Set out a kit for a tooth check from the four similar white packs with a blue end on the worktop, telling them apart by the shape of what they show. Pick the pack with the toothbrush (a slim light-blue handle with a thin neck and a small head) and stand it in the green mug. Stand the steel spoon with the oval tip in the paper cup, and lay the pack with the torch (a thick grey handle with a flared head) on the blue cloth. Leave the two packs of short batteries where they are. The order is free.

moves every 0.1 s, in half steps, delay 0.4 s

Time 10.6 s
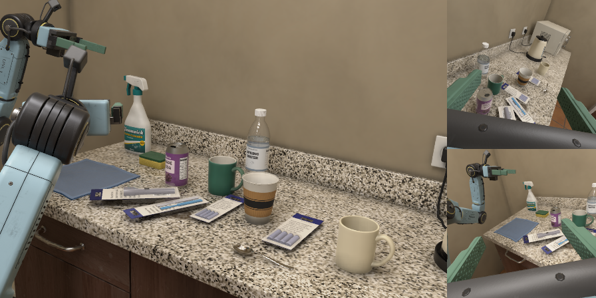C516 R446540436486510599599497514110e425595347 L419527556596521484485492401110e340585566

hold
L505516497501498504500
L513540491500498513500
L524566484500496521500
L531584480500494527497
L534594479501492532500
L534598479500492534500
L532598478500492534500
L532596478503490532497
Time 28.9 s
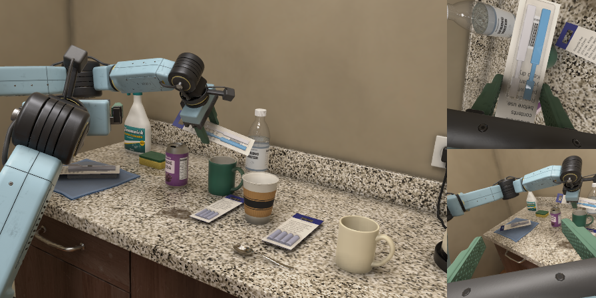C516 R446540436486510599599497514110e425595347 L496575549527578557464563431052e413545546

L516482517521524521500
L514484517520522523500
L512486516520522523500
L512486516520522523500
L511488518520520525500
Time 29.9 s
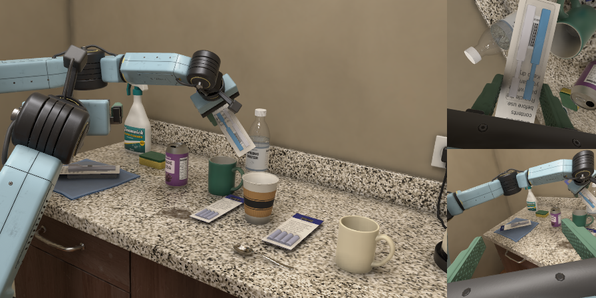C516 R446540436486510599599497514110e425595347 L504567558524565572419555478052e418537536

L502496513519516527500
L502498513518516529500
L500498513518516529500
L499498510517516526500
L499498510515514526500
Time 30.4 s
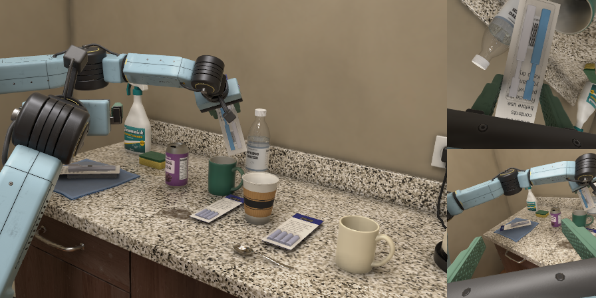C516 R446540436486510599599497514110e425595347 L506564562523556580405532505052e420536533

L500500508512510521500
L501500504509506513500
hold
hold
L498500499500500500500
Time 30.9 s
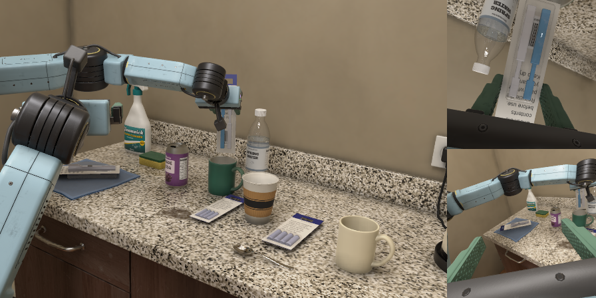C516 R446540436486510599599497514110e425595347 L506564565522549584402508521052e421536532

hold
hold
L500526500
L501552498
L501572498
L499574496
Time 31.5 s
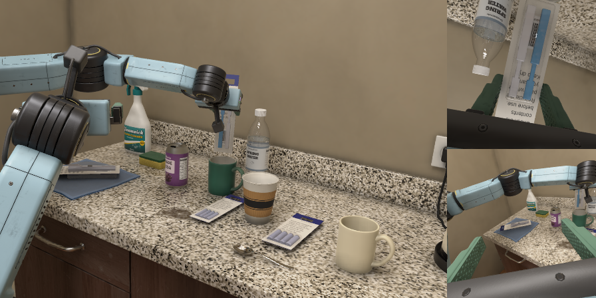C516 R446540436486510599599497514110e425595347 L506564566521547586403501524052e421536532

L499574496
L499568496
L501556496
L501542498500502500535
L498522499
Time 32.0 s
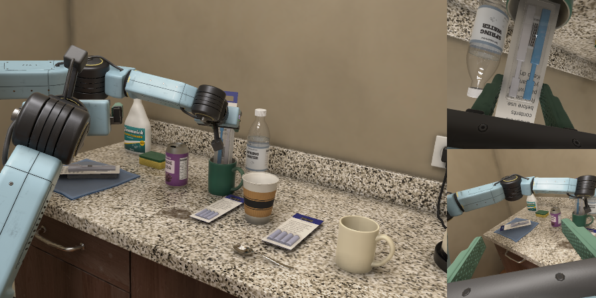C516 R446540436486510599599497514110e425595347 L506576565521547586403501523052e421543531

hold
hold
hold
hold
hold
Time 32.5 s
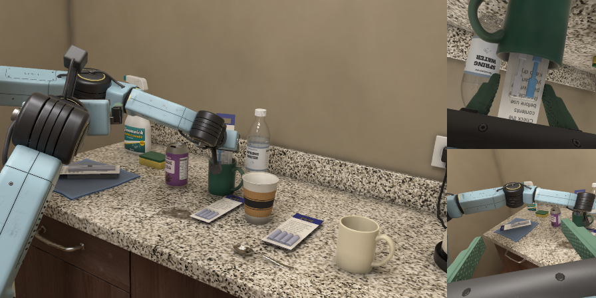C516 R446540436486510599599497514110e425595347 L506591565521547586403501524060e422550529

hold
L496482480
L490462457
L487444435497498497500
L488442425491498495497
L495460429483496486500
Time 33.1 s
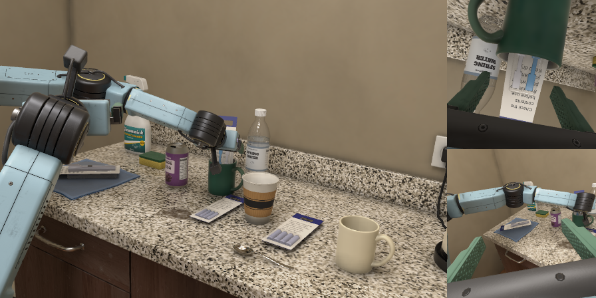C516 R446540436486510599599497514110e425595347 L506590564522547586403501524087e422550529

L502482440477494480495
L507496450472494477500
L508500452472494477500
L508502454471492479500
L508506454469490480495
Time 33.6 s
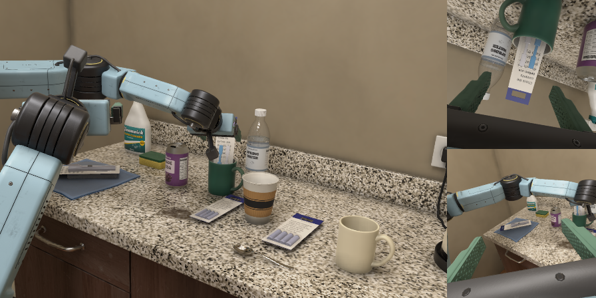C516 R446540436486510599599497514110e425595347 L503578547524553582403510522082e422542531

L508508454469490480500
L508508454470490480500e499516502
L508508454470490480500
L508510452470490482496
L506514452469488484500
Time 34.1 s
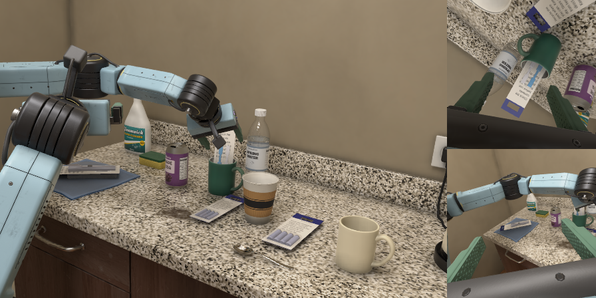C516 R446540436486510599599497514110e425595347 L505578534530568567406534508077e422541531

L506514452469488486500
L506516452467488486500
L508516454469486486495
L506520454468486488500
L506520452468486490500
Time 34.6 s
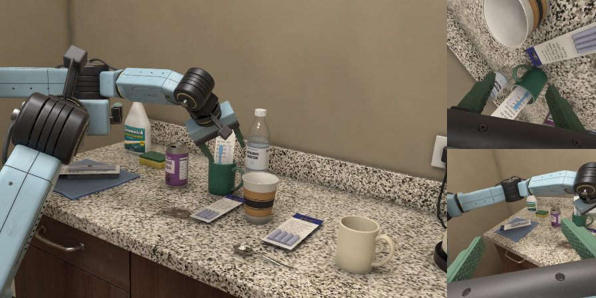C516 R446540436486510599599497514110e425595347 L507581521536579550414548487073e422545530

L506520454468484490500
L506522452467484492496
L506524452466486494500
L506526452466486494500
L506528454466484494500
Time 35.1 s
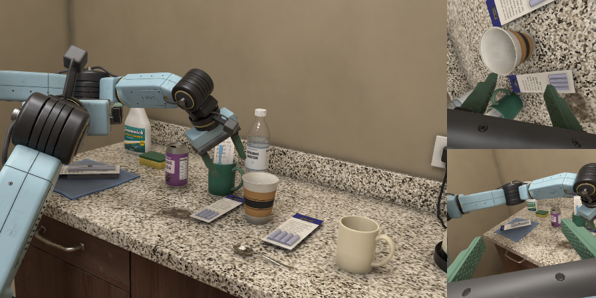C516 R446540436486510599599497514110e425595347 L509585510540586531422550463068e422549529

L504530453468484496496
L505530451467484498500
L506532452466484500497
L505534451466484500500
L504534453466484502500
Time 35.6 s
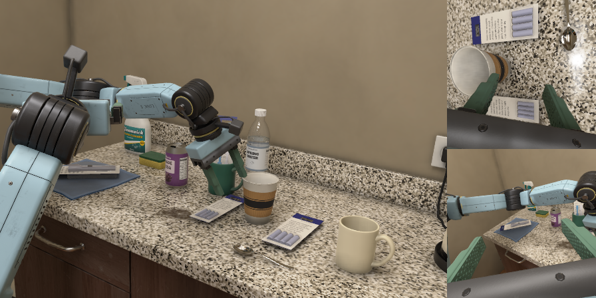C516 R446540436486510599599497514110e425595347 L510592497543590509432539438064e422555527

L505532458468486503500
L504530459472488502500
L503524470479490502500
L502516480485492502497
L501508490
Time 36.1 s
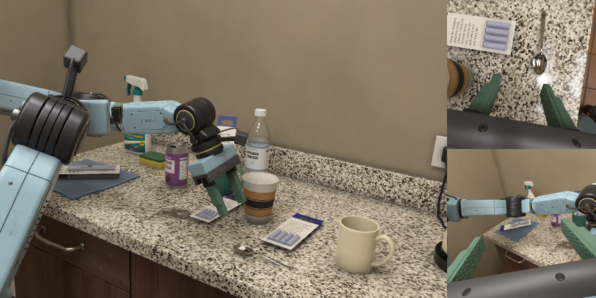C516 R446540436486510599599497514110e425595347 L512602483542590485444513418057e422563524

hold
L500500500500500500500
hold
hold
hold
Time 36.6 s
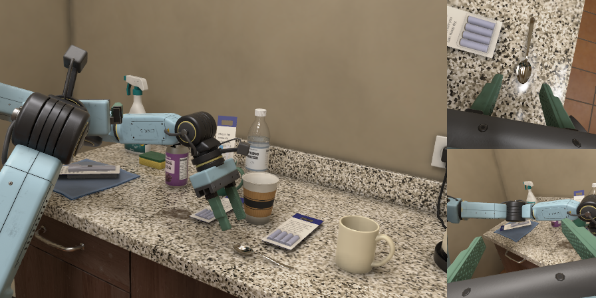C516 R446540436486510599599497514110e425595347 L512606477542587475450500414054e421568521

L509520492
L517538484500502500500
L522548482
L521546486
L518540489
L513532491
L508518494
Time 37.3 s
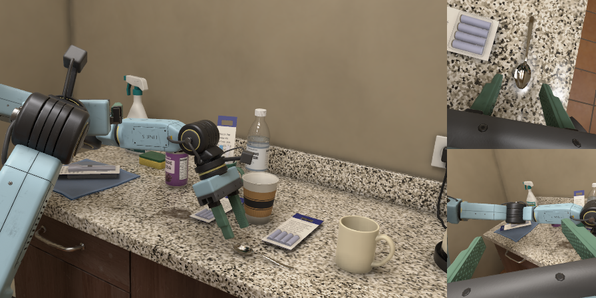C516 R446540436486510599599497514110e425595347 L514611475542587475449500414054e422569517

L503506499
hold
hold
L500500500500500500494
hold
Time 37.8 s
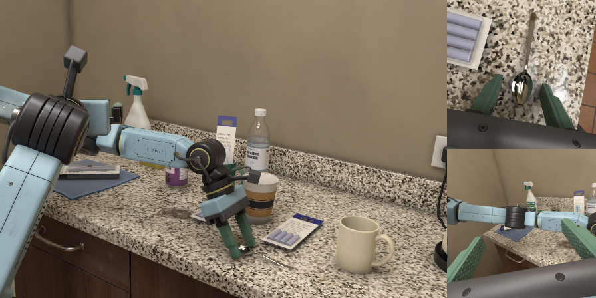C516 R446540436486510599599497514110e425595347 L518620472542587475449499414054e424569508

L500500500500500500494
hold
L500500500500500500494
hold
L500500500500500500494
hold
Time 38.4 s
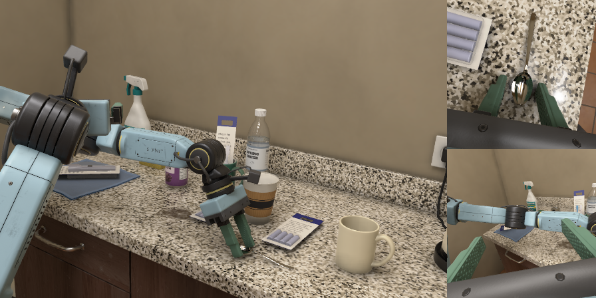C516 R446540436486510599599497514110e425595347 L518620472542587475449499414042e424569508

L500500500500500500494
hold
L500500500500500500494
hold
L492492504500500500494
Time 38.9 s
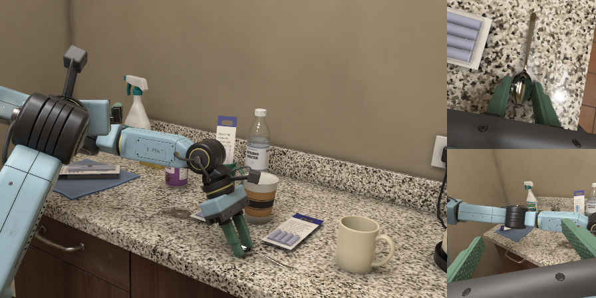C516 R446540436486510599599497514110e425595347 L518620472542587475449499414030e424569508

L477478512
L454476526500496500500
L432486538499492502500
L417496544499490502500e445540596
L412500546499490502500
L412502548499488502500
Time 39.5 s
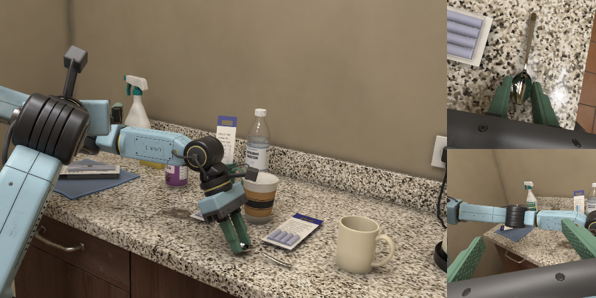C516 R446540436486510599599497514110e425595347 L517619473542587475449500414028e423570513

L414500549499488502500
L414500547497488501500
L414500547500488500500
L417504546500490500500
L424508543499492502500
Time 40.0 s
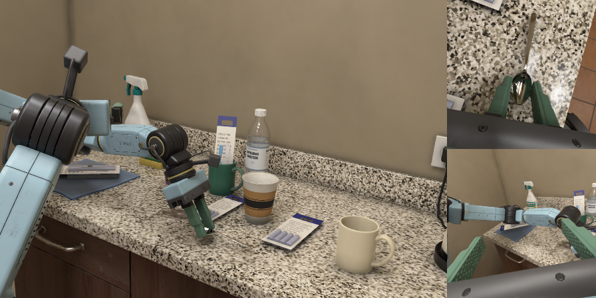C516 R446540436486510599599497514110e425595347 L498616484544587479456500410028e409579537

L439514536499494502500
L459518523
L477516514
L490508505
L497504501
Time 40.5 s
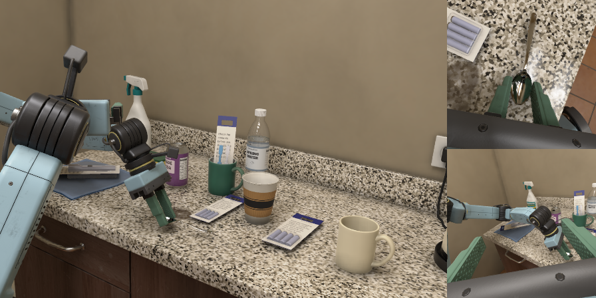C516 R446540436486510599599497514110e425595347 L473617498546587484467500406028e391581554

hold
hold
L501500498500500500515
hold
hold
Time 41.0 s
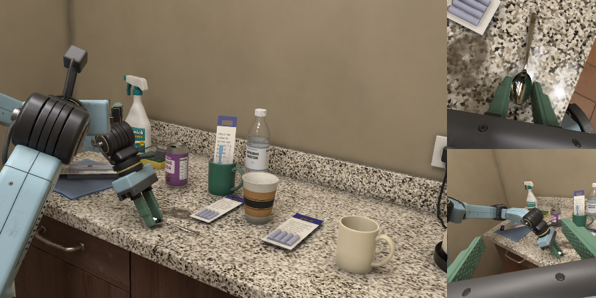C516 R446540436486510599599497514110e425595347 L467620502546587484468500405028e385581558

hold
L506496500501500504500
L516488496504500514500
L527484494507498523500
L535484490511498531500
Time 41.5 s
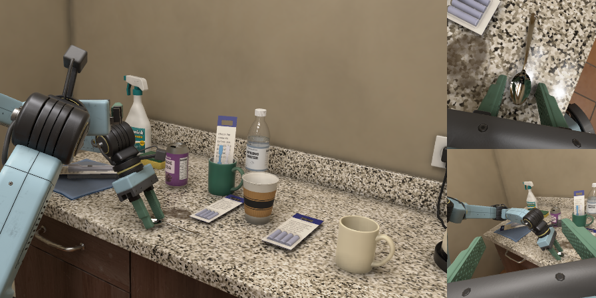C516 R446540436486510599599497514110e425595347 L467620501546587485468500405043e385581558

L535488490512498535497
L535494490512498537497
L535500490512498537500
L535500490512498535500
L534502492513498533500
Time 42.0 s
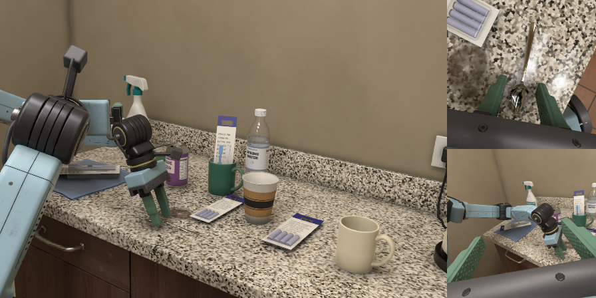C516 R446540436486510599599497514110e425595347 L472617500532594489469500405043e397578551

L533506494511498531500
L527516494507498523500
L520528496505498512500
L513528500
L506514500
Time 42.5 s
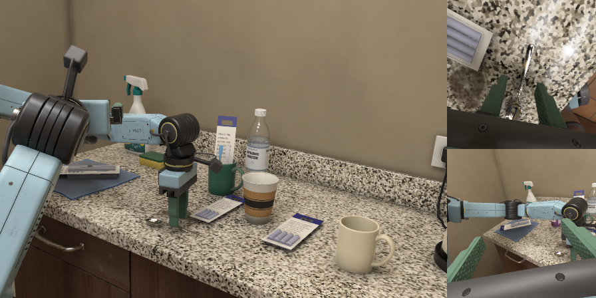C516 R446540436486510599599497514110e425595347 L480616497501600499470499405040e416570531

hold
hold
hold
L503502499500500500460
L503500499
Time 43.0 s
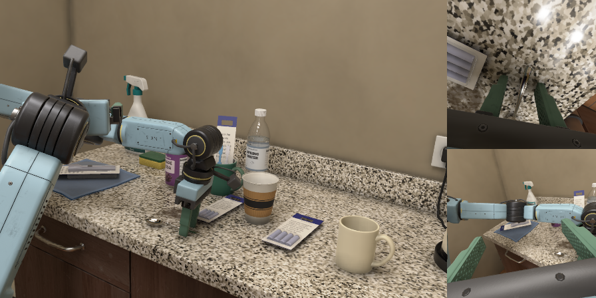C516 R446540436486510599599497514110e425595347 L486621495486599504471500404040e423566518

hold
hold
hold
hold
L500496500
L500472500
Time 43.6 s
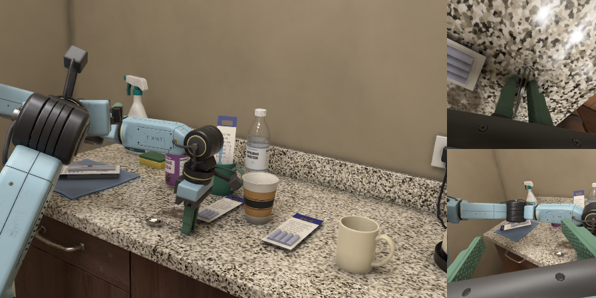C516 R446541436486510599599497514110e425595347 L486621495486599504471500404010e423566518

L504444501499500497500
L515420505499498491500
L529406509496498484500
L542410513493498475500
L551420518492498466500
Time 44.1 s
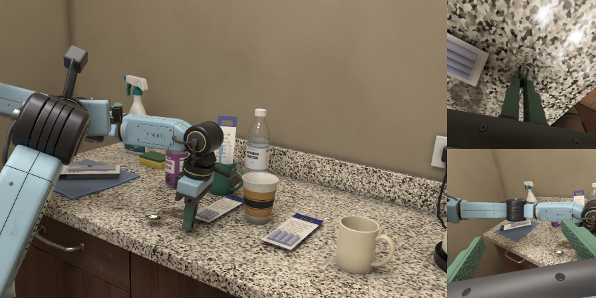C516 R446540436486510599599497514110e425595347 L486617495487599504471500404008e423565518

L554430521493498462500
L557432520493498462500
L555438519492498464500
L555442519492498464500
L554446521490498464500
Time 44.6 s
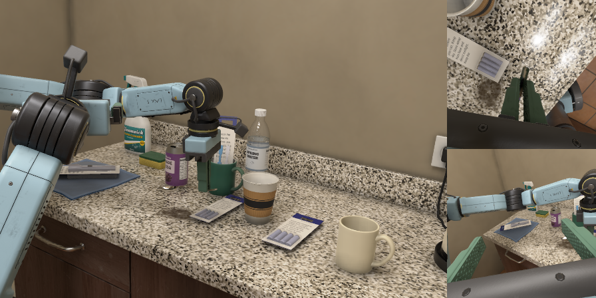C516 R446540436486510599599497514110e425595347 L496594498509600498473501404008e423556525

L554450521490498464500
L555454519490498464500
L555458519490498464500
L552464520490498464500
L552468520491498462500
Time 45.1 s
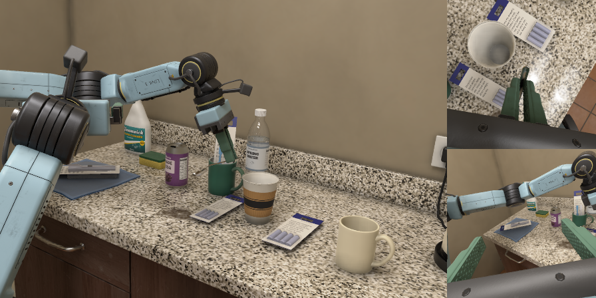C516 R446540436486510599599497514110e425595347 L511578504542590491475502403008e421552531

L552470520491498462500
L550474520490498464500
L547480519492498466500
L543484517492498470500
L531490514494498477500
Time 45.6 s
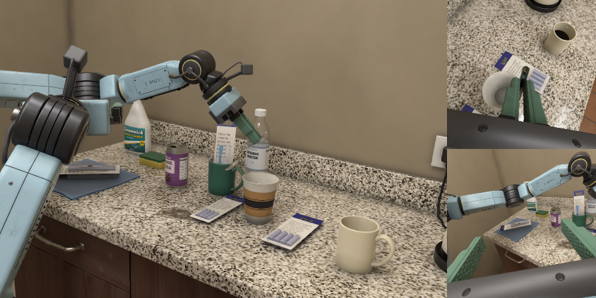C516 R446540436486510599599497514110e425595347 L524569508567573485477501403008e419553535

L522492509495500482500
L511496505
hold
hold
hold
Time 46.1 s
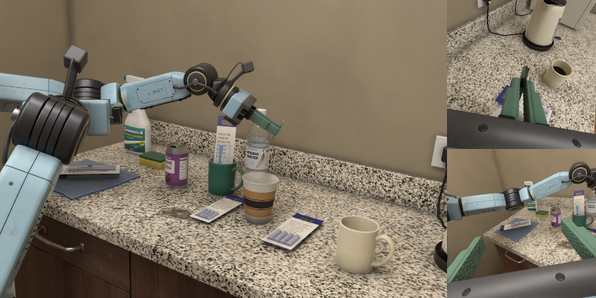C516 R446540436486510599599497514110e425595347 L537563513586548482479499402008e418557535

L498522499
L496546501
L493564502e487542502
L491568501
L492570500
L491572501
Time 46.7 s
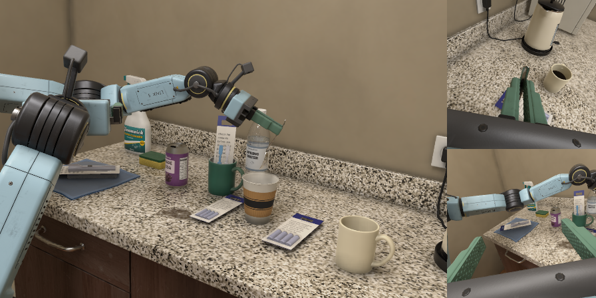C516 R446540436486510599599497514110e425595347 L537564514587545481479499402008e418559535

L492568500
L494560500
L496548501
L496536501500500500519
L497518501
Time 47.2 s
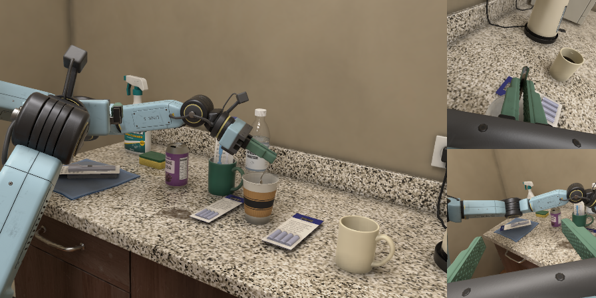C516 R446540436486510599599497514110e425595347 L535583514587545481479499402008e414570535

hold
L500500500
hold
hold
L482484503500500500509
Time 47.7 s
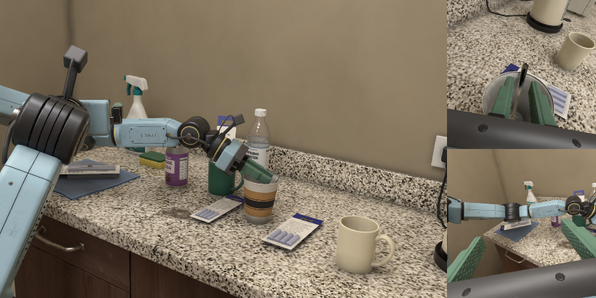C516 R446540436486510599599497514110e425595347 L534594514587545481479499402027e412575535

L464468508500500500523
L446452513
L438444512500500500509
L436434512
L440430513
L448432511
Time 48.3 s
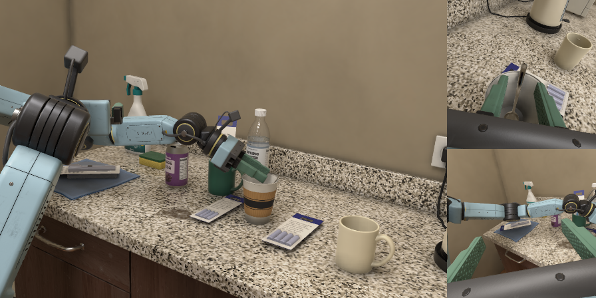C516 R446540436486510599599497514110e425595347 L531591515587545481479499402046e409575539

L458440508
L469454505
L478468504
L489482503
hold
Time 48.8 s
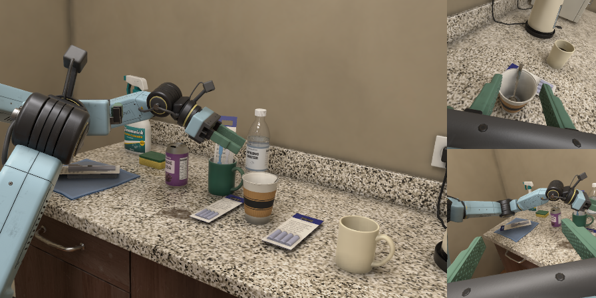C516 R446540436486510599599497514110e425595347 L514574519588545482480500402055e399573552

hold
L500500500
hold
hold
hold
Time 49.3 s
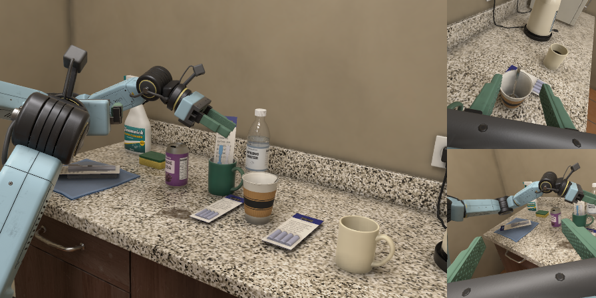C516 R446540436486510599599497514110e425595347 L509566520587545482480500402055e397571556

hold
hold
hold
hold
hold
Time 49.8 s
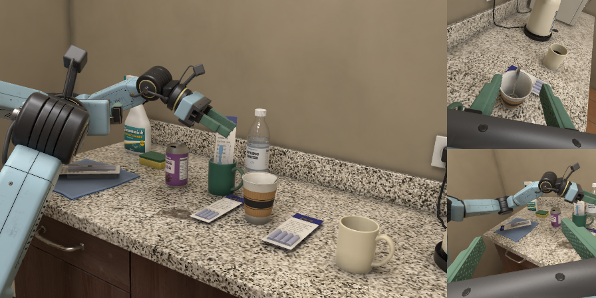C516 R446540436486510599599497514110e425595347 L509566520587545482480500402055e397571556

hold
hold
hold
hold
hold
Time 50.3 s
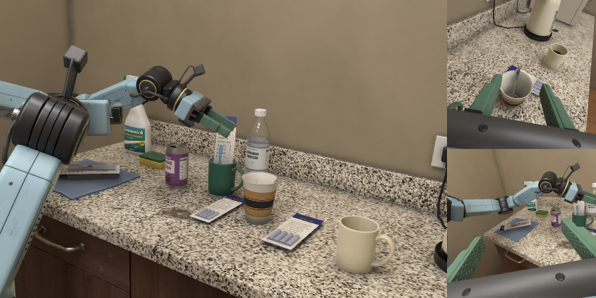C516 R446540436486510599599497514110e425595347 L509566520587545482480500402055e397571556

done
